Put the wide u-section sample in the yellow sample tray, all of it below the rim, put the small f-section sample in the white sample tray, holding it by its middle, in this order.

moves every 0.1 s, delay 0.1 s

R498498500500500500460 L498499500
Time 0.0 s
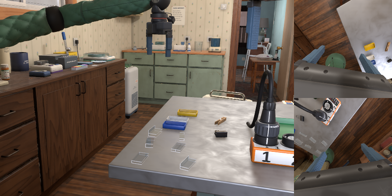C514 R556509372500600500559500419110e469477282 L510526545500600500559500420110e391489586

R496499501500499500460
R492501503500499500460
R484506508500497500460
R475512513500494500500
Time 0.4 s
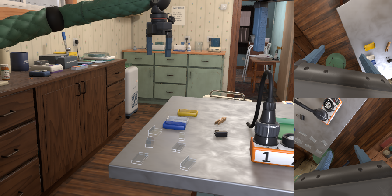C514 R553511374500600500561500421054e469478281 L510527545500600500559500419110e391489586

R466518519500492500500
R460522522500491500500 L499498500
R456524524500490500500
R455526525500489500500
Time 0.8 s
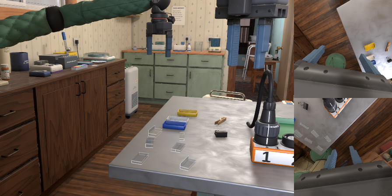C514 R541518381500600500569500428041e469483279 L510526545500600500559500419110e391489586

R456526525500489500500
R457527524500490500500
R457529524501490501500
R456531523501489501500
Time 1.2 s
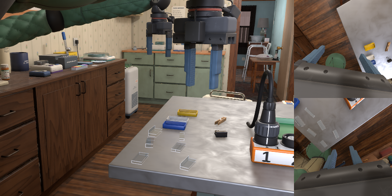C514 R521532393501600500580499440041e471490278 L510526545500600500559500419110e391489586

R459531522500489501500
R459534522500489500500
R463535521500490500500
R465538519501490500500
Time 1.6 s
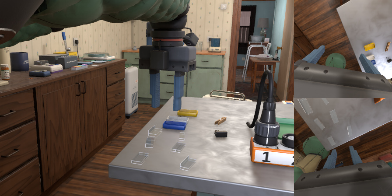C514 R508544401501600499587499452041e473489280 L510526545500600500559500419110e391489586

R471539516501490500500
R477537512501491501500e513496514
R484531508500493501500e512495512
R490524505500495500500e510496510
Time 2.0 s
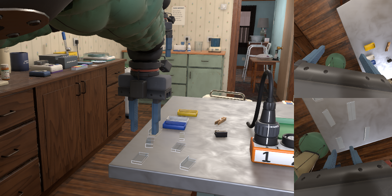C514 R496562408500600500593500464041e477487285 L510526545500600500559500419110e391489586

R495514503e508499508
R496508501500498500500e506499506
R498503500e504497504
Re503496504
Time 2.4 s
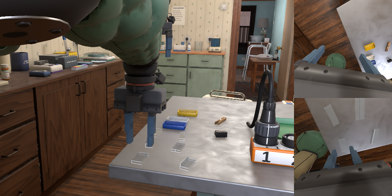C514 R495566409500600500595500467041e479487286 L510526545500600500559500419110e391489586

hold
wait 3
R498497499
R497496499
hold
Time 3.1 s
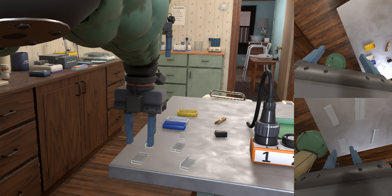C514 R495566409500600500595500467041e479488286 L510526545500600500559500419110e391489586

hold
hold
R499503500
R499509500501500500500
R500514500
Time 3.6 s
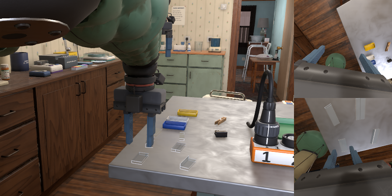C514 R495567409500600500595500467041e479488286 L510526545500600500559500419110e391489586

R500516500
R499514500
R499511500
R499506500
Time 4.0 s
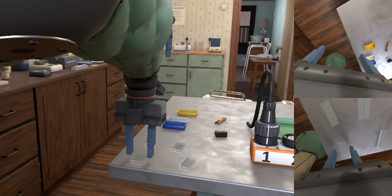C514 R495574409500600500595500467041e480489287 L510527545500600500559500419110e391489586

hold
R499499499
R499499499
hold
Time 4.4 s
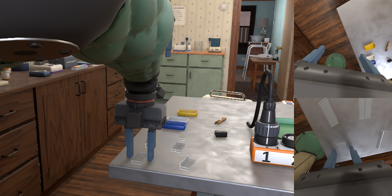C514 R495575409500600500595500467041e481490287 L510526545500600500559500419110e391489586

hold
R499498500500499500477
hold
hold
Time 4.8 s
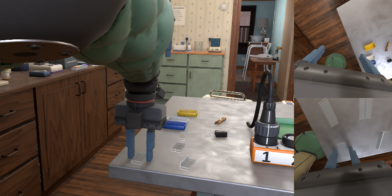C514 R495575409500600501595501468024e481490287 L510526545500600500559500419110e391489586

hold
hold
R498498500500500499492
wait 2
R499498499
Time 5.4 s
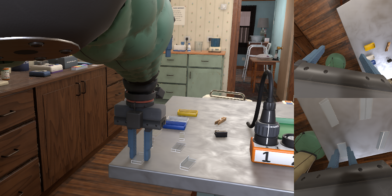C514 R495575409500600501595500468024e481489287 L510526545500600500559500419110e391489586

R499497499500501500500
R499494500
R500488501500502500500
R501479505500506500500
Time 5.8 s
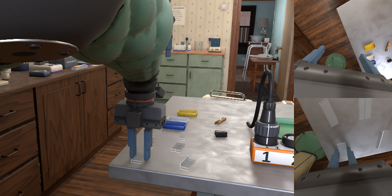C514 R495574409500600501595500467024e480489287 L510526545500600500559500419110e391489586

R503470511500510500500
R507468521500514500500
R511471530500517500500
R515478538500519500500
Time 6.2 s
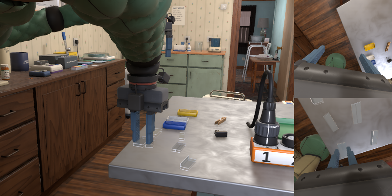C514 R497565413500600501590500456024e481479292 L510526545500600500559500419110e391489586

R517486542500519500500
R518492545500520500500
R518496545501520500500
R517498545501519500500
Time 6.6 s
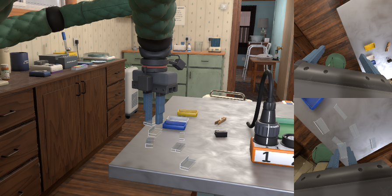C514 R506558432500600499572499430024e488455319 L510527545500600500559500419110e391489586

R518498546501519500500
R518498546501519500500
R518498545501519499500e520499552
R518498545501519499500e524513545
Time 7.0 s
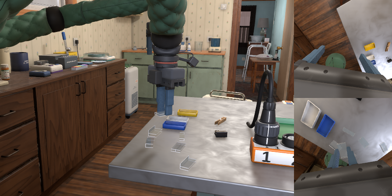C514 R513558449499600499553500415024e492448337 L510526545500600500559500419110e391489586

R519499545500520500500e528522542
R520499545501520500500e524519545
R519499545501519499500e522520544
R517498545501519499500e517516546
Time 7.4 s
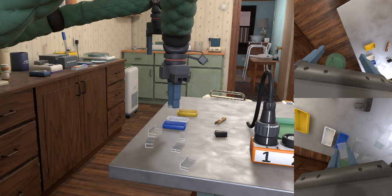C514 R521558468499600500528500404024e501453353 L510526545500600500559500419110e391489586

R518498545500519500500e514512550
R518499545500519500500e515518548
R518501545500519499500e515520548
R517506540501518499500
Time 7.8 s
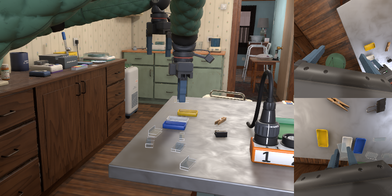C514 R529559489499600500498500400024e508459374 L510526545500600500559500419110e391489586

R514507535501516499500e510518541
R509509524500512499500e512526528
R506509515500509500500e512528519
R504507508501506500500e509520513
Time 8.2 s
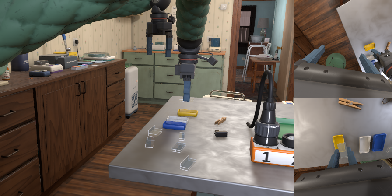C514 R535562501500600500479499402024e510463383 L510527545500600500559500419110e391488586

R501504503e506513510
R499500501500501499500e504509508
Re503508508
hold
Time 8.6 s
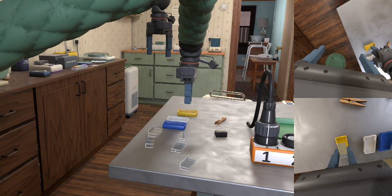C514 R536564503500600500474500404024e512467385 L510526545500600500559500419110e391488586

hold
R499503500
R500507499
R500511499
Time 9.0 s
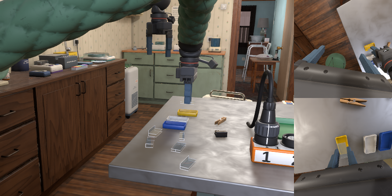C514 R536566503500600500473500404024e512468385 L510526545500600500559500419110e391488586

R500513500
R499512500
R499510500
R498505500
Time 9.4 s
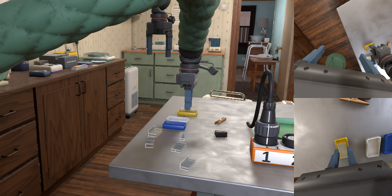C514 R537571503500600500473500404024e513470386 L510527545500600500559500419110e391488586

R498502500
hold
hold
R499499500500499500512
Re504511507
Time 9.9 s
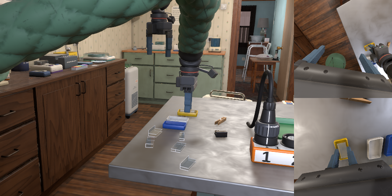C514 R536572503500600500473500404024e513470386 L510526545500600500559500419110e391488586

hold
hold
hold
hold
R499494499
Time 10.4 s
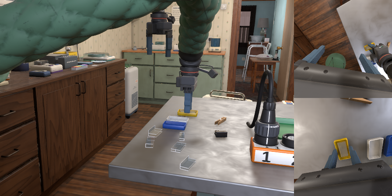C514 R536572503500600500474500403036e514471386 L510526545500600500559500419110e391489586

R499488498500499500500
R498478491500495500500
R496472482500491500500
R494472470500486500500
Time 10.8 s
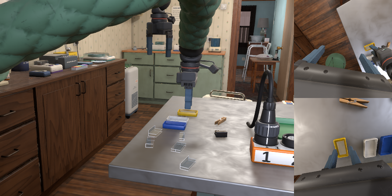C514 R536566499500600500480500402036e512469381 L510527545500600500559500419110e391489586

R494475460500483500500
R493483451500482500500e500507455
R493490447500482500500e500511452
R492496445499481500500e499515450
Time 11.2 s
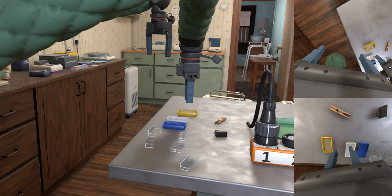C514 R534559481500600501505501400036e511469360 L510526545500600500559500420110e391489586

R492498445499481500500
R492499445499481500500
R492498444500481500500
R492498444500481500500
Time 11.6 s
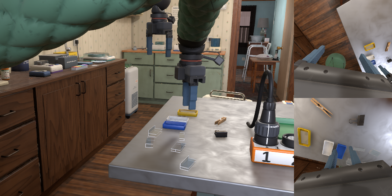C514 R531559461500600500529500404036e508473342 L510526545500600500559500419110e391489586

R492498445499481500500e489524450
R492498445499481500500e487528450
R492499444499481500500
R492499444499481500500
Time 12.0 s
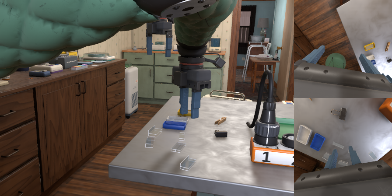C514 R528558438500600501554500416036e502482318 L510526545500600500559500419110e391489586

R492500445499481500500
R492501446499482500500
R493504448499483500500
R494509456499484500500
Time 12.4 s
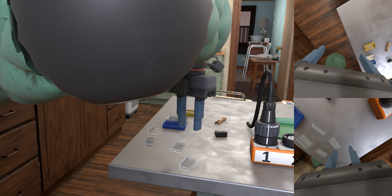C514 R524560413501600501576500435036e489501292 L510526545500600500559500419110e391489586

R495513463499486500500
R496514475499489500500
R497513486500492500500
R498509494500495500500
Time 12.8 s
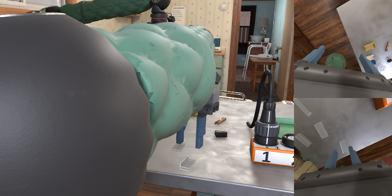C514 R523565402500600501585500447036e483512283 L510526545500600500559500419110e391489586

R498504497
R498501499499499500500
L498498500
hold
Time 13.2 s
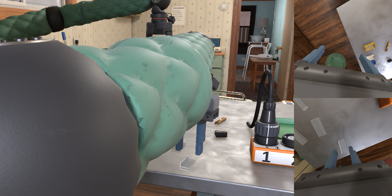C514 R523567401500600500587500450036e481515282 L510526545500600500559500419110e391489586

hold
R499498500
hold
R499498501
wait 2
R499498500
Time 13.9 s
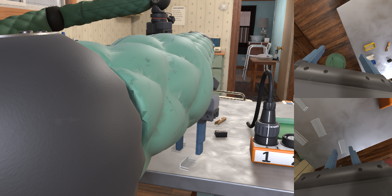C514 R523567401500600500587500450036e482514282 L510526545500600500559500419110e391489586

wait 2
R498502500
R498506500
R499511499
R499513499
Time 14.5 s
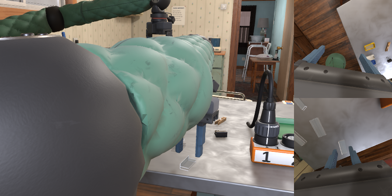C514 R523569401500600500587500450036e482515282 L510526545500600500559500419110e391489586

R499512499
R498509500
R498505500
R499502500
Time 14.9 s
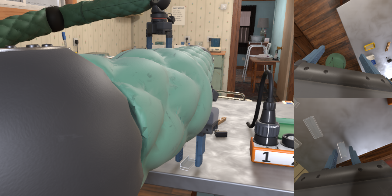C514 R523575401500600500587500450036e481516282 L510526545500600500559500419110e391489586

hold
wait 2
R498498500500500500477
hold
hold
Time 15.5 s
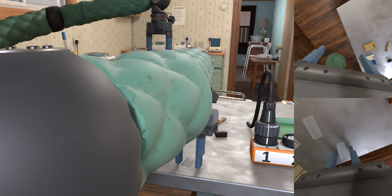C514 R523575401500600500587500450036e481516282 L510526545500600500559500419110e391489586

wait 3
R499498500500500500492
hold
hold
R499493501
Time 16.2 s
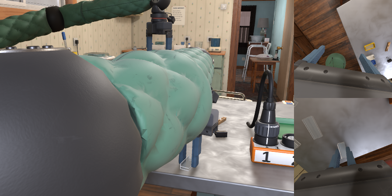C514 R523575401500600500587500450019e481516282 L510526545500600500559500419110e391489586

R499487502500502500500
R499477506500507500500e507490507
R498470512500512500500
R498469522500515500500
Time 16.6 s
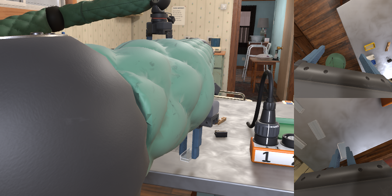C514 R523569403500600500583500445019e482514283 L510526545500600500559500419110e391489586

R499470532500518500500
R500478540500520500500
R500486543500521500500
R499493545501520500500e525464546
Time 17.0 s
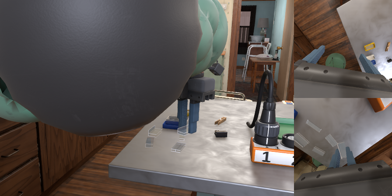C514 R524559418500600500563500423019e492496296 L510527545500600500559500419110e391489586

R499496547501520500500e525468549
R499498548501520500500
R499498547500520499500
R499498546500520499500
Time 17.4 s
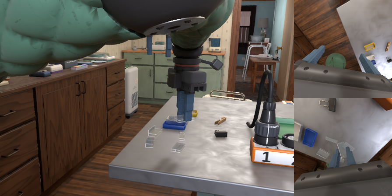C514 R524558438500600500539500408019e500483315 L510526545500600500559500419110e391489586

R499498547501520500500
R499498547501520500500e516481552
R500499548501521500500e515483555
R500499547500520499500e514487555
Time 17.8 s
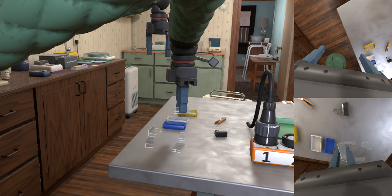C514 R524558455500600500514500401019e505475330 L510526545500600500559500419110e391489586

R499500546500520499500
R499503544501519499500
R499507539501518500500
R499509529501514500500
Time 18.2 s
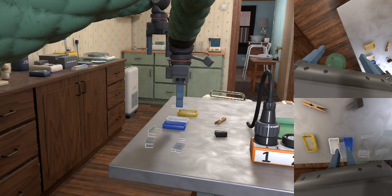C514 R525560473500600500487500401019e509468350 L510526545500600500559500419110e391489586

R499510519500510500500
R499508509500507500500
R499504504
hold
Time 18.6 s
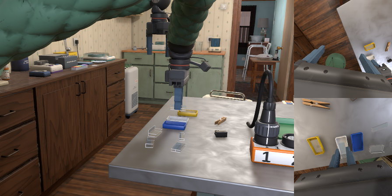C514 R525564480500600500473500404019e510467361 L510526545500600500559500419110e391489586

hold
hold
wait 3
R498499499
hold
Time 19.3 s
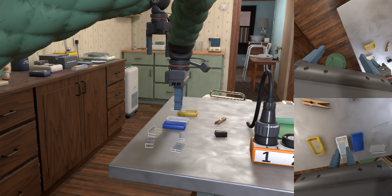C514 R525564480500600500473500404019e510467361 L510526545500600500559500420110e391489586

hold
hold
R499502500500501499500
R499506500
R498511500
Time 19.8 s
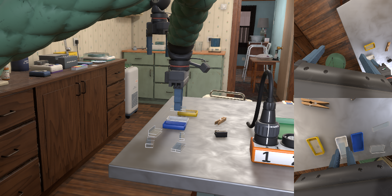C514 R525565480500600500472500404019e510467361 L510526545500600500559500419110e391489586

R498513500
R498512500e507513508
R499508500e506512507
R499505500
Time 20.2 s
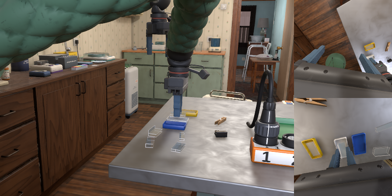C514 R525570480500600500472500404019e511469362 L510526545500600500559500419110e391489586

R499502500
hold
R499499500
hold
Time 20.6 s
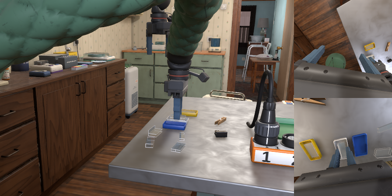C514 R525572480500600500472500404019e512470363 L510526545500600500559500419110e391489586

hold
R499498500500500500517
hold
hold
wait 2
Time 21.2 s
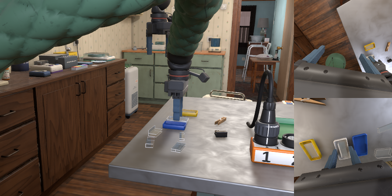C514 R525572480500600500472500404036e512470362 L510526545500600500559500419110e391489586

hold
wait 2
R498494500
R498489500
R497479500
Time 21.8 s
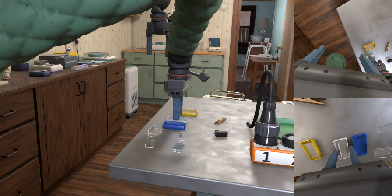C514 R525571480500600500472500404036e512470362 L510526545500600500559500419110e391489586

R496470498
R493461495
R489458492e494490491
R485459490e494491489
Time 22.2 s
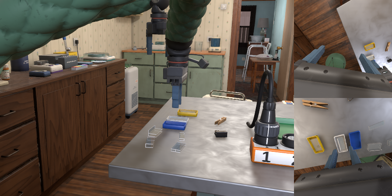C514 R523559479501600500472500404036e509466359 L510526545500600500559500419110e391489586

R483467489e495493490
R484476489
R486482491
R489488493
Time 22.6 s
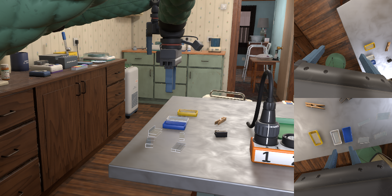C514 R517547474501600500472500404036e506461352 L510526545500600500559500420110e391489586

R492492496
R495496498
hold
hold
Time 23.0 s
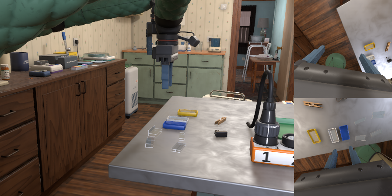C514 R515545473500600500472500404036e504460350 L510526545500600500559500419110e391489586

hold
hold
hold
hold
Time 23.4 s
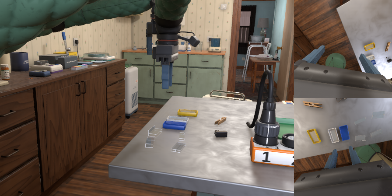C514 R515545473500600500472500404036e504460350 L510526545500600500559500419110e391489586

hold
hold
